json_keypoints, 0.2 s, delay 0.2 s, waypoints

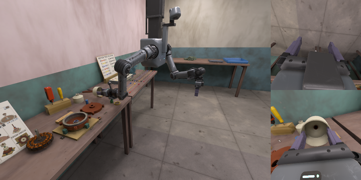R -366 -490 901, -99 -4 -12, -4 100 0, 71. L 462 -44 874, 0 0 -100, 7 -100 0, 94. Base. Camera 522 -1289 1374, -47 79 -38, 86 50 -3
{"right": {"points": [-247.1, -485.4, 914.8, -364.5, -535.2, 900.8, -367.8, -444.4, 900.8]}, "left": {"points": [461.3, -44.1, 994.5, 465.7, -101.0, 874.5, 457.9, 12.7, 874.4]}, "base": [0.0, 0.0, 0.000]}

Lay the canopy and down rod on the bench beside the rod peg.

{"right": {"points": [-247.4, -484.4, 911.6, -363.8, -547.1, 899.4, -369.4, -433.3, 899.4]}, "left": {"points": [461.3, -44.1, 994.2, 465.7, -101.2, 874.3, 458.6, 12.6, 874.1]}, "base": [0.2, 0.0, 0.000]}
